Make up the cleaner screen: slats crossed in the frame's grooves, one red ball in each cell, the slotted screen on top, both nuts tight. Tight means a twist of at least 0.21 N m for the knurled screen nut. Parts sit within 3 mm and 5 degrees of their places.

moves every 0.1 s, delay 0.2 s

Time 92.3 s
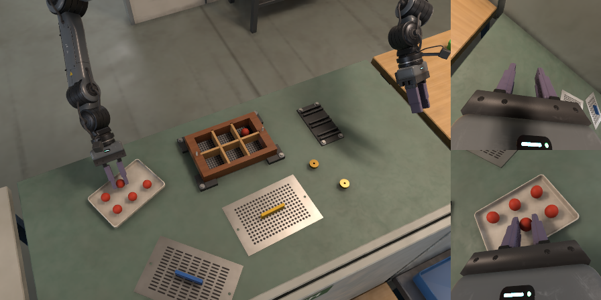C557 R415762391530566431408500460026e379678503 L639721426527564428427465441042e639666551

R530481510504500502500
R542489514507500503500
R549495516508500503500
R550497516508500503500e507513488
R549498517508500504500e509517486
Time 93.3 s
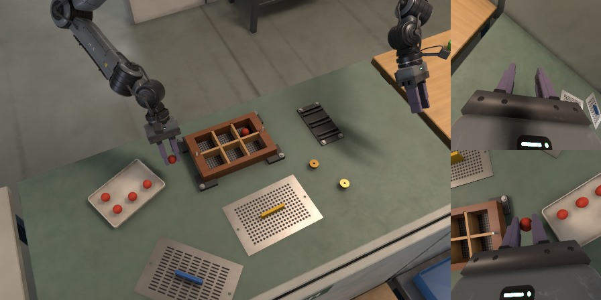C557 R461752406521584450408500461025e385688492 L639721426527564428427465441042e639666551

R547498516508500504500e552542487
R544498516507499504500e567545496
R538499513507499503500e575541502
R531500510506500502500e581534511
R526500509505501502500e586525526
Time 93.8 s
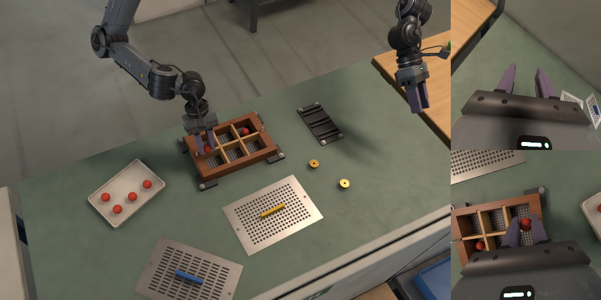C557 R486751414516591462408500460025e415710486 L639721426527564428427465441042e639666551

R526501510505501502500e581515533
R534501515506500503500e568505528
R543500517507500504500e548500515
R546502517508500504500e528499500
R543505516508500503500
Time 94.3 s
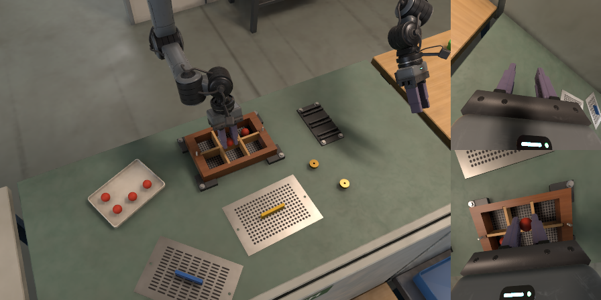C557 R505750420512595472408500461025e454716498 L639721426527564428427465441042e639666551

R532512512505500502500
R520520507503500501500
R508526503
R503528501
R500526501
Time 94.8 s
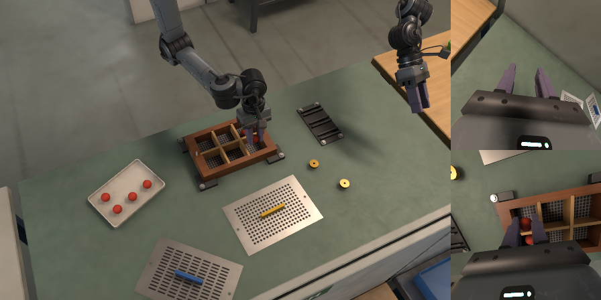C557 R520758425508598480408499461025e455717488 L639721426527564428427465441042e639666551

R499523500501500499510
R499515500501500499505
R499506500
R500501501
hold
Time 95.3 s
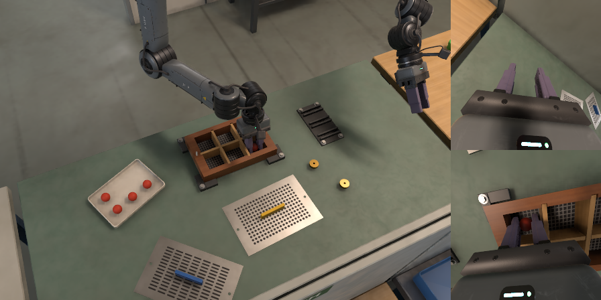C557 R520768425508598481408500461033e444715476 L639721426527564428427465441042e639666551

hold
hold
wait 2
R500496500
R500491500
R501482500
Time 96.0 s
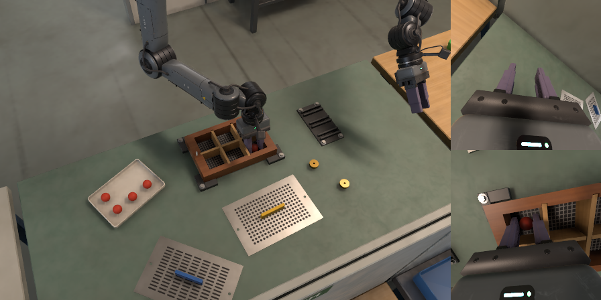C557 R520767425509598481408500461030e445716477 L639721426527564428427465441042e639666551

R500474500500500500509
R492473498499500500500
R481476494497500500500e509499527
R466484487495500499500e483500517
R455492483493500498500e466501509
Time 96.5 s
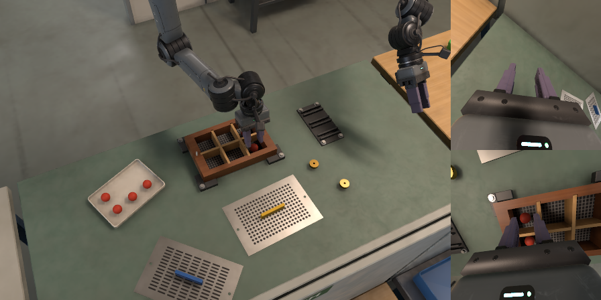C557 R516755424510597479408501460039e456716493 L639721426527564428427465441042e639666551

R450497482492500497500
R450499481492500496500
R450500481493500496500
R449500481493500497500
R450500482493500497500e413464488
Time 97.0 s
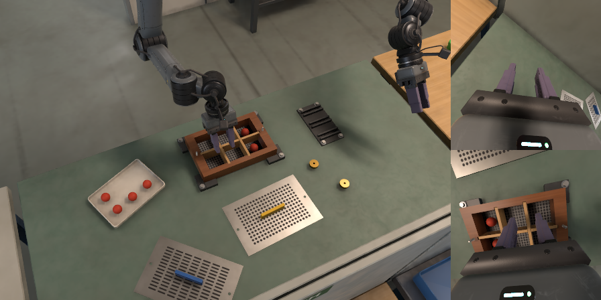C557 R489753415515593466408500460039e428714493 L639721426527564428427465441042e639666551

R450499482493500496500e427460501
R451499483492500496500e443462510
R451498482492500497500e457466516
R450498481492500497500e469470520
R449499481492500496500e476474521
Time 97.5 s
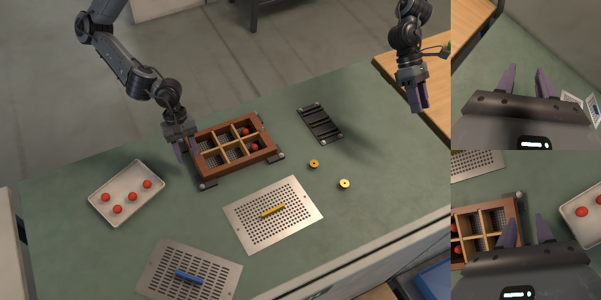C557 R462752405520586454408500460039e392695494 L639721426527564428427465441042e639666551

R449500482492500496500e482478520
R449499483492500497500e487482518
R450499482492501497500e491485515
R450499482493501497500e494489511
R450499482493500497500
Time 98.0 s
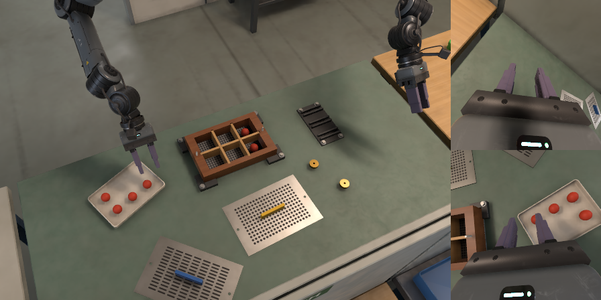C557 R433752396525577441408500460039e383683504 L639721426527564428427465441042e639666551

R450500483492500497500
R453501484493500497500
R458504486494500497500
R471509489495500498500
R485513494
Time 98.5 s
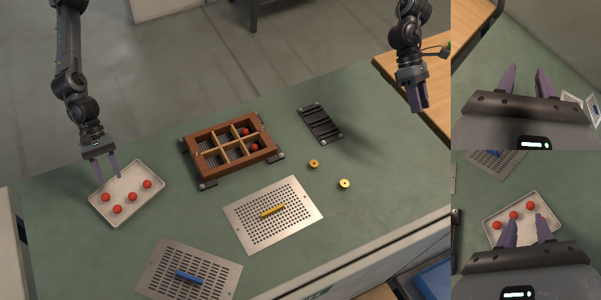C557 R407752387530567432408500460039e380679505 L639721426527564428427465441042e639666551

R495510498
hold
hold
hold
hold
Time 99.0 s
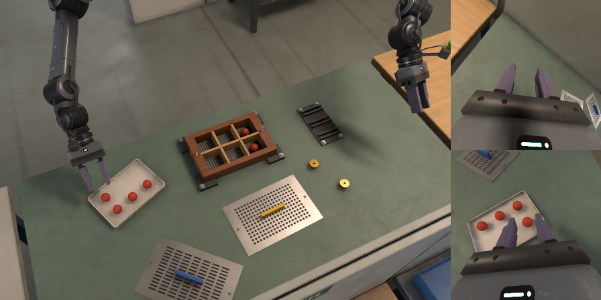C557 R403756385530565430408500460039e381680503 L639721426527564428427465441042e639666551

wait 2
R503506494
R506513488
R506517488
R504519493500501499500e509514491
R502519498e509513495
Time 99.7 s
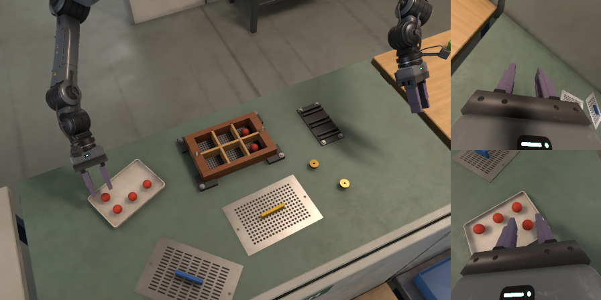C557 R405761381530565430408500460039e382683498 L639721426527564428427465441042e639666551

R501517500500500500500
R499509500
R499503500
hold
R501500500500500500480
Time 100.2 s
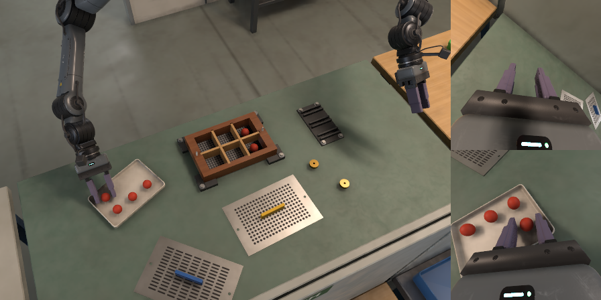C557 R405767381530565430408500460039e385687496 L639721426527564428427465441042e639666551

hold
hold
hold
hold
hold
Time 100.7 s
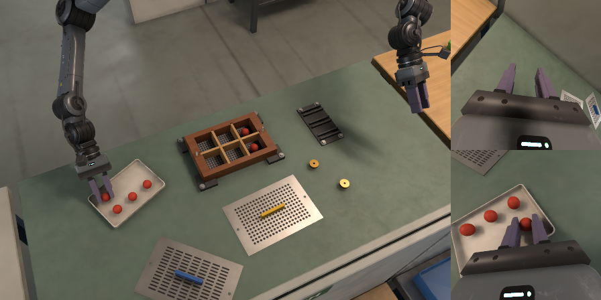C557 R405768381530565430408500460025e385687496 L639721426527564428427465441042e639666551

hold
R500500500500500500490
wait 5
R501488500
R504477501
R512474504502500501500
R524476507504500502500
R537484511506500503500e499498505
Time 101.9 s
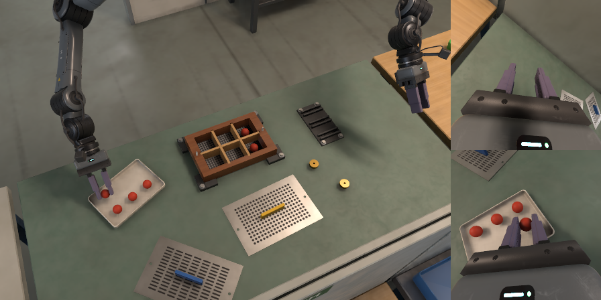C557 R408760382530566431408500461025e383684499 L639721426527564428427465441042e639666551

R545491514508500503500e503503501
R549495516508500503500e504505495
R550496516508500504500e504507491
R549496517509500504500e506509487
R548495518509500503500e508510484
